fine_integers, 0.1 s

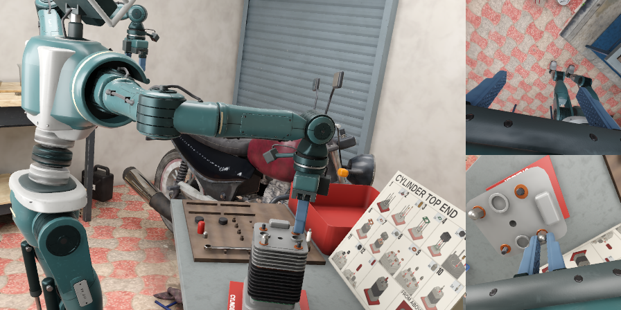R 297 -660 203, 0 0 -100, 74 68 0, 12. L 356 348 370, 0 0 -100, 0 -100 0, 110. Base. Camera -396 -1345 592, 57 78 -26, 82 -56 12
29705,-65956,20254,12606,28750,-3,1225,35605,34811,37030,31414,29,-3,11000,0,0,0

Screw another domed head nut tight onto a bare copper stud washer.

29497,-65974,20254,19047,24956,-11,23,35620,34819,37069,31415,26,4,11000,-7,-4,1
